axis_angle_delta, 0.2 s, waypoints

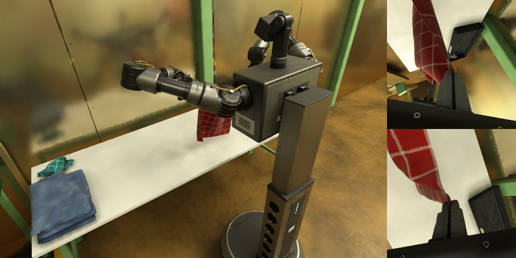R 466 -151 366, 57 17 -80, 82 -16 55, 2. L 479 119 429, 38 -71 -60, 84 -1 54, 2. Base. Camera -564 793 964, 73 -43 -54, -54 -84 -7

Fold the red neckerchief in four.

right position: -0.2 0.2 1.5; rotation: -0.99 0.01 0.11 9.3; gripper: 0.0
left position: -0.7 1.6 -2.3; rotation: 0.21 -0.98 0.00 1.5; gripper: 0.0
base: 0.0 0.0 0.0
